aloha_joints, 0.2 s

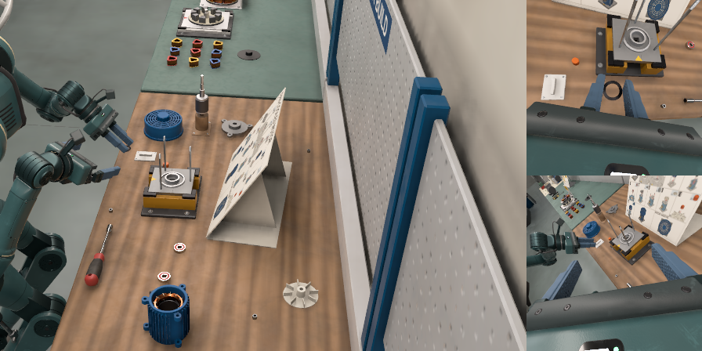R joints 0 45 47 136 -74 88 -2, 339 -286 299, 59 70 -39, 69 -70 -21, 110. L joints 33 24 -49 134 -163 91 39, 426 36 125, 67 -33 -67, -44 -90 0, 29. Torso joints 335. Base. Camera 350 -1666 1211, 23 79 -57, 97 -24 6
[0.573, 0.427, -0.862, 2.338, -2.846, 1.595, 0.683, 0.27, 0.007, 0.783, 0.822, 2.371, -1.297, 1.533, -0.038, 1.00, 0.335, 0.000, 0.000, 0.000]

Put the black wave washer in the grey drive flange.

[0.793, 0.331, -1.061, 2.174, -2.863, 1.617, 0.891, 0.16, -0.064, 0.776, 0.894, 2.395, -1.410, 1.571, -0.005, 1.00, 0.336, 0.000, 0.000, 0.000]
